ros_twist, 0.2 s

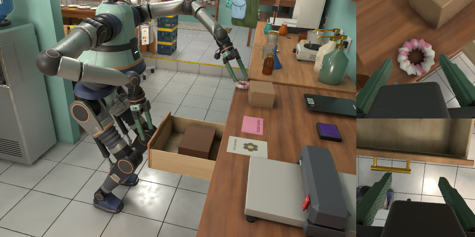R 330 -357 110, 25 1 -97, 1 -100 -1, 80. L 659 56 243, 55 -32 -77, -50 -87 1, 80. Camera 700 -1313 746, -21 85 -49, 96 26 4

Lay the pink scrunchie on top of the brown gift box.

right_twist: {linear: {x: 0.000, y: 0.000, z: 0.000}, angular: {x: 0.00, y: 0.00, z: 0.00}}
right_gripper: {position: 0.080}
left_twist: {linear: {x: 0.031, y: -0.016, z: -0.083}, angular: {x: 0.00, y: 0.00, z: 0.00}}
left_gripper: {position: 0.080}
